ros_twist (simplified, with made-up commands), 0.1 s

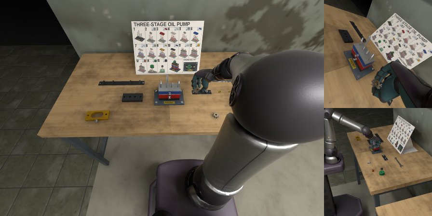R 470 -14 112, -5 7 -100, 84 54 0, 21, tips 15 28 124, 20 64 125, 4 65 125, -12 59 122, -28 61 109. Camera 13 155 594, 57 1 -82, 2 -100 0

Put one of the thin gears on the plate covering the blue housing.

twist: {linear: {x: 0.044, y: 0.168, z: 0.123}, angular: {x: 0.00, y: 0.00, z: 0.00}}
gripper: {position: 0.006}
thumb: {thumb_x: 0.000, thumb_y: 0.000, thumb_z: 0.000}
index: {index_x: 0.000, index_y: 0.000, index_z: 0.000}
middle: {middle_x: 0.000, middle_y: 0.000, middle_z: 0.000}
ring: {ring_x: 0.000, ring_y: 0.000, ring_z: 0.000}
little: {little_x: 0.000, little_y: 0.000, little_z: 0.000}
